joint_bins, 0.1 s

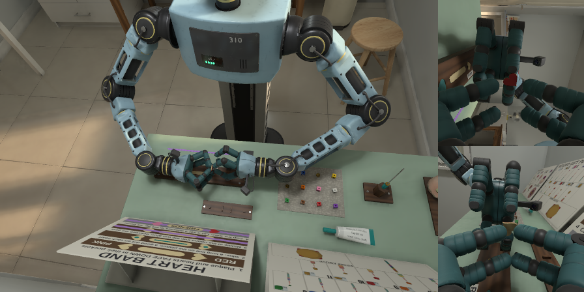R joints 26 40 -54 97 141 -50 -15, 400 20 90, -7 100 0, 99 7 10, 6, tips 19 -12 109, 19 10 109, -19 7 109, -19 -7 109. L joints 14 50 -46 113 -41 38 -97, 378 6 108, 10 -100 -1, 1 -1 100, 22, tips 19 19 109, 19 -19 110, -19 -19 109, -19 19 109. Torso joints 635. Base. Camera 726 203 862, -46 -22 -86, -26 96 -10

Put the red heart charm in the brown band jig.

135 138 123 137 121 134 146 8 128 128 128 128 128 128 128 128 128 128 127 128 133 142 127 133 129 127 146 52 128 128 128 128 128 128 128 128 128 128 128 128 128 128 128 128
